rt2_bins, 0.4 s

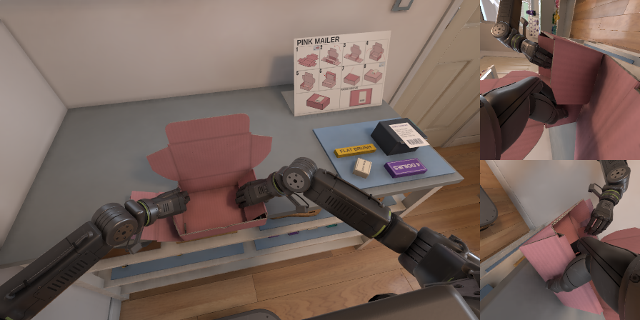R 441 -122 25, 34 0 -94, -7 100 -2, 54, tips 13 13 106, 16 82 106, 3 78 106, -11 77 102, -23 79 90. L 472 95 45, 66 -8 -75, 3 100 -8, 0, tips 12 -33 104, 18 -42 105, 4 -44 106, -10 -45 102, -24 -40 92. Base. Head -11 50. Camera 127 -16 623, 62 -13 -77, -20 -98 0

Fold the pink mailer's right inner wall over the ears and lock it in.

0 128 127 129 136 116 132 141 128 131 127 128 125 128 128 127 128 128 128 128 128 128 128 128 128 128 128 128 128 255 128 128 128 128 128 128 128 128 128 128 128 128 128 128 128 128 128 128 128 128
